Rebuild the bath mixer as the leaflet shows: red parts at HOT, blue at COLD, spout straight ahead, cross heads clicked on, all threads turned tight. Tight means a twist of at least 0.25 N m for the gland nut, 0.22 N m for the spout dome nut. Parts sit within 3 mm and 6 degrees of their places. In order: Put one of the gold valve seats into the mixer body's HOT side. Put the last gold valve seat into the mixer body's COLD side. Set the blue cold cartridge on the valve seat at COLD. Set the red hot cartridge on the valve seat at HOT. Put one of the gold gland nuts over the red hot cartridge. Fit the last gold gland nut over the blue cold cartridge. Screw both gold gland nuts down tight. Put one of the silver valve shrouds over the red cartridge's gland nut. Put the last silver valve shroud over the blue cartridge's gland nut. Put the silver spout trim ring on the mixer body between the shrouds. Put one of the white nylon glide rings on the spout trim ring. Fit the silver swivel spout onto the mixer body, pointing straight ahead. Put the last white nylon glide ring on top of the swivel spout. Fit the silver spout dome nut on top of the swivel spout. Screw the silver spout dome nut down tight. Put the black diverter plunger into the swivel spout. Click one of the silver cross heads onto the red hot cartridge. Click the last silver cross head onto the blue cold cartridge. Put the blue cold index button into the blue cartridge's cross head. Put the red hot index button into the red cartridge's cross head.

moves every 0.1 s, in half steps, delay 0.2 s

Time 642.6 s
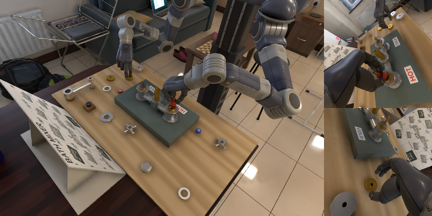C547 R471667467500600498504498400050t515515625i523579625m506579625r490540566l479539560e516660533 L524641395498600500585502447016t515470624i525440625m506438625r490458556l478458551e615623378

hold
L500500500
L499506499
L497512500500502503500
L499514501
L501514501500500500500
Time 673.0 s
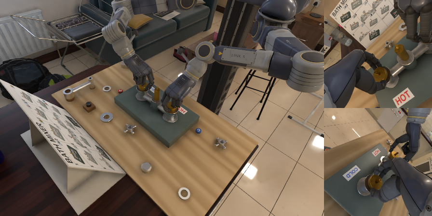C547 R491649424501600499585499447035t515523624i524573625m506573625r490540561l479539556e462606509 L523649395500600499584501554035t516478624i523427625m506427625r490459562l479460556e610582370

R500498503499568499500t501511498r500501497l500501498 L503498503501568501500
R501500501500562500500 L501498501501562501500r500499497l500499498
R501500501500560500500 L500500503500560500500
R500500503500564500500r499501498l500501498 L500498503500564500500e510576493
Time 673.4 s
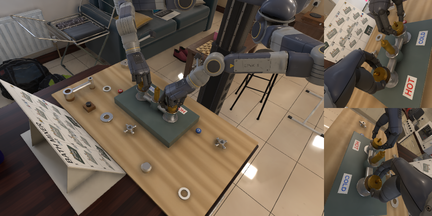C547 R491649424501600498544498410035t515522624i524572625m506572625r490541558l479540553e461605522 L523649395500600499600500502035t515478624i523428625m506427625r490459559l479460554e621577372

R500500503500572500500e500498492 L500498503500572500500r500499498l500499498
R501500501500576500500 L501500504501578501500
R501500501500582500500r500502499 L500500506500584500500
R500500503500590500500e501510429 L500498506500590500500
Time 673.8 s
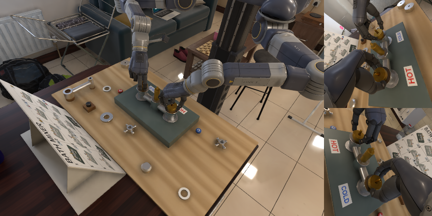C547 R492649424500600498495498400035t515522624i524572625m506572625r490542556l478541551e461602524 L523649395499600500589500454035t515478624i523428625m506428625r490458557l478459551e622589371

R499500501500598500500 L501498504499596499500e414516500
R500500500500604500500 L501500504499604499500
R500500500501598501500 L501500504499598499500e399494510
R500500503501582501500e525496405 L501498504500582500500
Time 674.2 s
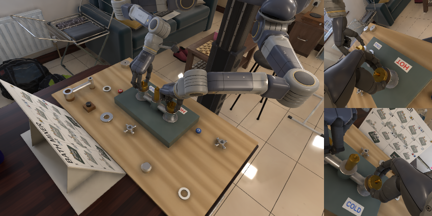C547 R492649424500600498433498426035t515521624i524572625m506572625r490543556l478541551e461605510 L523649395499600500539500408035t515479625i523429625m506428625r490458556l478458551e609598370

R500498503501554501500e515478438 L501498504499556499500
R500498503501524501500
L501498507499506499500i500503500m500503500r499499500
hold
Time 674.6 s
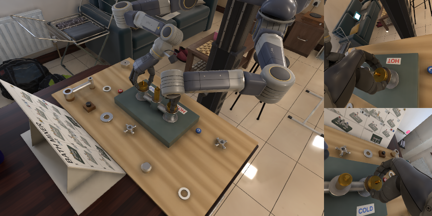C547 R492649424498600499405498469035t514521624i524571625m506571625r490543556l478541551e465605491 L523649395499600501488501401036t516480625i523429625m506429625r490458556l478458551e592596373

hold
Rt501506499i499498499m500498499e497488500 L501500504497498500500t500493499i500501500m500501500
R500500503500494500500t501500500i500501500m500499500e493474504 L501500504497494500500t500499500i500500499m500500499r501500500
R500500503500472500500t500499500i500502500m500502500e485464525 L501500504499472499500t500502500i500498500m500498500
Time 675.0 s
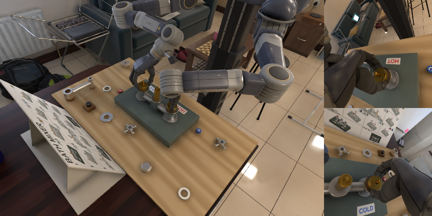C547 R492649424498600499405498469035t514521624i524571625m506571625r490543556l478541551e466604490 L523649395499600501487501401036t516480625i524430626m506429625r489457556l478458551e592596373

R500498503501444499500t500498500i500503500m500503500 L501498504499444499500t500502500i500497500m500497500
R501500504501418499500t499497500i500504500m500504500 L503498503497418500500t501503500i500495500m500495500e580502487
R501500504500402500500m500503500 L501498501497400500500m500497500
R503498506499400499500 L501498501500400500500e591492496
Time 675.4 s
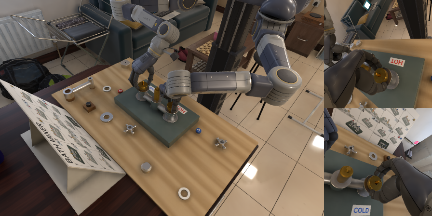C547 R491649424499600500418499443041t515518624i524574625m506573625r490543556l478541551e463598496 L523649396500600501517501401042t515484625i524427625m506427625r491457556l478458551e597598372

R503498503499404499500i500501500m500501500r500498504l500500503 L501498501500406503500t499500500i500499500m500499500r500502503l500501503
R501498501499412499500t501500500m500501500r500499503l500499503 L500500500499414501500t499499499i500499500r500503504e558460502
R500498500497422500500r500498507l501498506 L501500499499422501500m500499500r499502506l501502506
R499498499497428500500r500499504l500499503 L501500499499428501500l500501504e522420504
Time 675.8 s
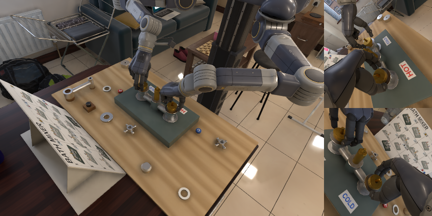C547 R492649424499600500476500403045t514516624i524576625m506576625r490542558l478541552e460596518 L523649396500600500578500437046t516485625i524424625m506424625r491459558l478459552e617595370

R500498500499432499500r500500504l500500503 L501500501501432501500t500499500r500500503l500500503
R501496501497438497500r500500502l500500502 L503498503501438501500r500500502l500500502e493434507
R501498501499440499500r500500502 L504498504500440500500r500500502e489474502
R503498500500438500500r500500502e500520473 L503498503500438500500r500500502
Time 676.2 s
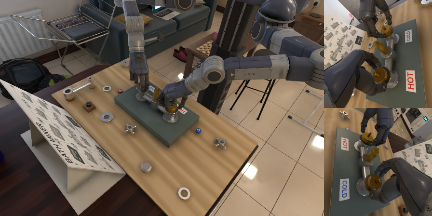C547 R491649424500600499529499404045t515516624i524576625m506577625r490541563l478540557e460595524 L523649395500600499599500486045t515484624i524424625m506424625r490460563l478460557e622580371

R503500500500432500500r500500502l501500501 L500498500500432500500r500500502l501500501
R501500501500426500500r500499501 L500498500499426501500
R501500501500420500500r500499501e505512434 L500498500500420503500
R500498500499408501500l500499501 L500498500499408501500l500500501
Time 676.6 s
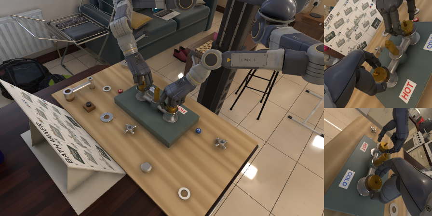C547 R491649424501600499571498429045t515516624i524576625m506577625r490541566l479540559e460600518 L523649395500600499594500534045t515483624i524424625m506423625r490460565l479461559e618576371

R500498500499402501500e514492402 L501500501500400500500e389522505
R503500500500414500500 L501500501500412500500
R503498500500434500500 L504498502499432499500
R503498503500464500500 L505498503499462499500
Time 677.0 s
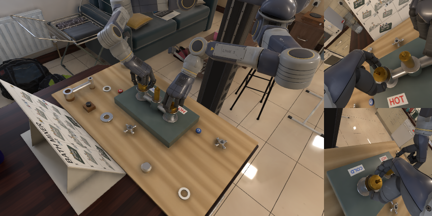C547 R491649424502600499599498490045t515516624i524577625m506577625r490540566l479539560e462601501 L523649395499600499552501586045t515483624i524424625m506423625r490460566l479461560e601581371

R503498503501488501500
L503500503
hold
hold
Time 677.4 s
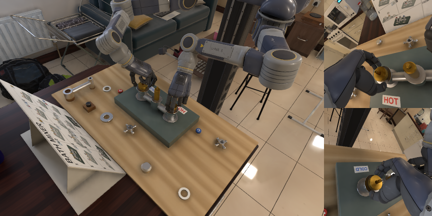C547 R491649424502600500599498513045t515516624i524577625m506577625r490540566l479539560e464600492 L523649395499600498530502595045t515483624i524424625m506423625r490460566l479461560e591583373

hold
R501500501
R501500501 L503500500
hold
R501500501
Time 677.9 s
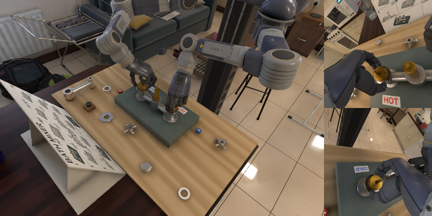C547 R491649424502600501599498513045t515516624i524577625m506577625r490540566l479539560e464600492 L523649395499600499530502595045t515483624i524423625m506423625r490460566l479461560e591584373

hold
Rt500501500m500499500
Rt500505500i500495500m500495500 Lt500495500i500504500m500504500
R501498501499502501500 L501498501500502500500
R501498501499504501500t500505500m500495500 Li500504500m500504500
R500498503500504500500t500504500i500501500m500501500e499494501 L501500501500504500500t499496500i500499500m500505500
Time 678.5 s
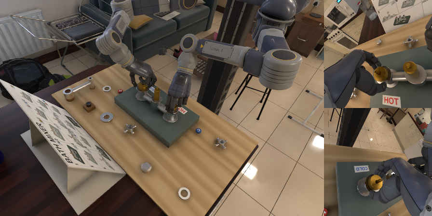C547 R491649424502600500599498513043t515517624i524576625m506575625r490540566l479539560e464600492 L523649395499600499530502595043t516482624i524424625m506424625r490460566l479461560e591584373

R500500503500504500500t500504500 Lm500499500
R500500503500504500500t500502500i499498500m500497499 L501498504500504500500t500498500i500502500m500501500
R503500503500520500500t501505499i499494499m500493498r500501498l500501498 L501498504500520500500t500494499i500505500m500503499r500499498l500500498e520490495
R501500501500544500500t501509498i499492499m500491498r500500497l501500497 L501500501500544500500t500496499i500504500r500500497
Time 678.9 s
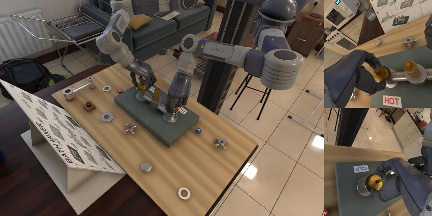C547 R491649424502600500599498510038t515522624i524575625m506575626r490540566l479539560e464599493 L523649395499600499533501595038t515479624i524425625m506427625r490460566l479461560e592584373

R501500501500570500500i499494499m500493498r500500497l501501497e484510569 L501500501500570500500t500495499m500504499l501500497e577484487
R500500503500592500500r500500497l501501497 L501500501500592500500t500494499i499503499m500504499r500500497
R500498503500596500500r500500497e488502591 L501500501500596500500t500493499i499504499r500500497l501499498e599484497
R500498503499586499500t501509498r500500497l500500498 L503500503500586500500t500492498m500505498l501500498
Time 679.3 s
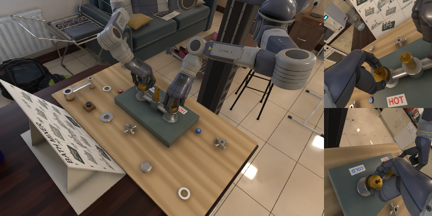C547 R491649424502600500598498479035t515522624i524572625m506573625r490540564l479539557e462601502 L523649395500600499560501580036t516478624i524426626m506427625r490460563l479460557e601581371

R500500503497578500500r500500497l500500498e495480561 L501500504500578500500t500491498i500505499m500506498r500500497l500500498e546462510
R499498501497570500500e495452548 L500500503501570501500l500500498
R499498501500562500500t501508498m500495499r500501497l500501498e493416525 L500498503501560501500r500499497l500500498
R499500501500558500500t501509498l500501498e500398508 L501498501501556501500l500499498
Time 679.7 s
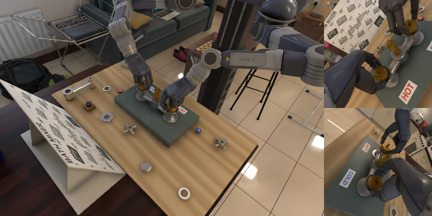C547 R492649424501600499564498424035t515522624i524572625m506572625r490540560l479540554e460599519 L523649395500600498597500525035t515477624i524426625m505427625r490460560l479460555e618575371

R500500503500556500500 L499500501500556500500e516560491
R500500503500556500500r499501498l500501499 L500498503500556500500e510594491
R500500503500556500500l500501499e505464488 L500498503500558500500m501505499r500499499l500499499e500596494
R500500503500556500500t500508499r500501499e504472475 L498498504500558500500e486590496
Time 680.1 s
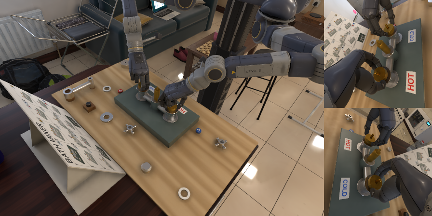C547 R492649424501600498525498403035t516522624i524572625m506572625r490541557l479541552e460580522 L523649395499600499598501482035t515478624i524427625m505428625r490459558l479459552e622578371

R500500503500560500500t500510498r500502499 L500498506500560500500
R500500503500572500500t500506499i500497499m500496499 L501500504500572500500t501490498i499503500m500504499r499499499
R500500503500582500500r500501500e499524436 L500500506500582500500
R499500501500592500500t500507499i500496499 L500500506499592499500
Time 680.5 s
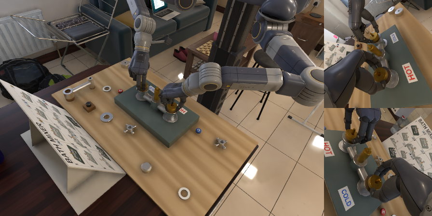C547 R492649424500600499482499402035t515522624i524572625m506572625r490542556l478542551e461573517 L523649395499600500582501442035t515478624i524428625m506428625r490458557l478458551e620596371

R500500500500602500500t500509499e516520389 L500500506497600500500e399496505
R501498501500596500500t501511498i499495500m499496499 L500500506500594500500e400482509
R500498503501578501500i499497500 L501500504499580499500e414476512
R500500503501552501500 L501498504499552499500
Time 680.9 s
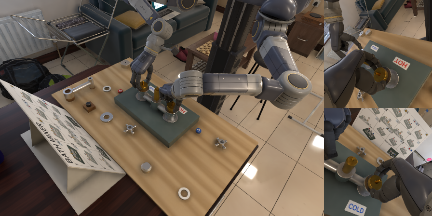C547 R492649424500600498424499435035t514521624i524571625m506572625r490543556l478542551e462578500 L523649395499600501527501404036t516479624i523428625m506429625r490458556l478458551e603600371

L500498506499522499500
R500500503500506500500
Ri499496499 Lt499489498m500502499r500499500
L501500504497500500500
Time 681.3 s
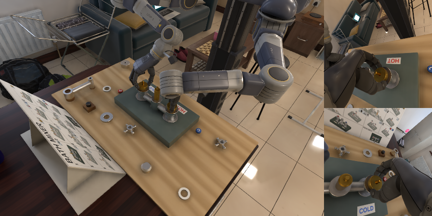C547 R492649424498600499405498469035t514521624i524571625m506571625r490543556l478542551e465581488 L523649395499600502487502401036t517479624i523428625m506429625r490458556l478458551e591597373

R498500504500498500500t501505500i500498500m500498500 Lt499495499i500501500m500501500
Rt500499500i500501500m500501500 L501498504497498500500t500501500i500499500m500500501r500501500
R500498503500482500500t500498500i500502500m500502500 L501498504499480499500t500502500i500498500m500498500
R500500503500456500500t500498500i500503500m500503500 L501500501499454499500t500502500i500496500m500497500e540504491
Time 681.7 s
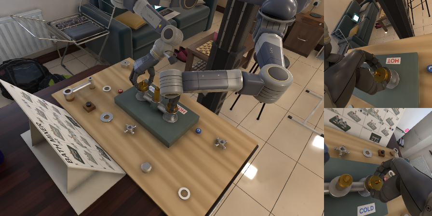C547 R492649424498600499405498469035t514521624i524571625m505571625r490543556l478542551e465581488 L523649395499600501487501401036t517480624i523429625m506429625r490457556l478458551e591597373

R501500504500428500500t500498500i500504500m500504500e476482578 L501500501497428500500m500496500
R501498504500406500500t500498500 L501498501499406501500e594500488
R503498503500400500500 L503498500500400503500t501501500
R503498503500408500500r500499502l500499501e492482590 L503498500499408501500e582488502
